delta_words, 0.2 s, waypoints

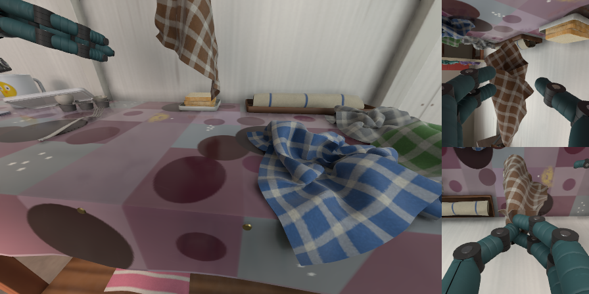R -47 -257 331, 3 97 25, -100 2 7, 0, tips 0 -4 146, 12 5 147, -12 3 147. L -204 -28 296, 86 34 39, -41 0 91, 45, tips 0 32 145, 12 -30 147, -12 -30 147. Base. Head 6 29. Camera 925, 0 48 88, 100 0 0

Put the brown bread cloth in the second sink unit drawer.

R right 0t500534475i500473485m500473483 L right 1 up 1 away 1 cw 1 close 1t500500500i500501500m500501500 B500500500 E500500
